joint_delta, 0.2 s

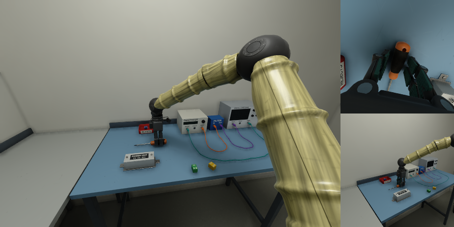R joints 136 13 34 93 141 58 134, 784 -61 31, 0 0 -100, -100 4 0, 48. Torso joints 457. Base. Camera 142 -17 482, 91 -17 -39, -18 -98 0

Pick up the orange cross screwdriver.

R493497497501496493502481 B500500500
